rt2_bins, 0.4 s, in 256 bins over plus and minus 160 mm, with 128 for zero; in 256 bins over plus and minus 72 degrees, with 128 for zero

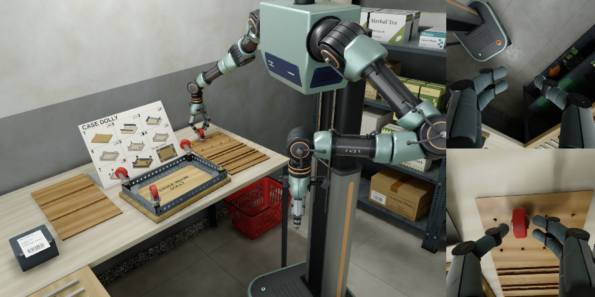R 232 -701 82, 0 0 -100, -96 -28 0, 34, tips 0 -26 145, 12 25 146, -12 25 146. L 235 312 216, 0 0 -100, 53 85 0, 39, tips 0 29 145, 12 -27 146, -12 -27 146. Base. Camera 693 1065 895, -28 -84 -46, -94 34 -6

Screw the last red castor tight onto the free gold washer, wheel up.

0 128 128 126 128 128 128 189 128 130 128 128 126 128 128 126 129 128 128 128 128 128 128 177 128 128 128 128 128 128 128 128 128 128 128 128
